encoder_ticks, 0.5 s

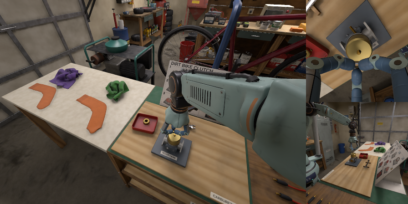R joints -49 19 91 -8 63 -162, 329 378 158, 0 2 -100, -83 -56 -1, 8, tips 0 -12 132, 10 6 132, -10 6 132. Torso joints 205. Base. Camera 41 261 615, 57 45 -69, 62 -78 0
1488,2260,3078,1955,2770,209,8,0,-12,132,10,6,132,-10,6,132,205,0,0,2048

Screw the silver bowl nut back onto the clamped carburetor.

1503,2265,3096,1955,2745,166,0,0,-10,130,8,3,130,-7,4,130,205,0,0,2048
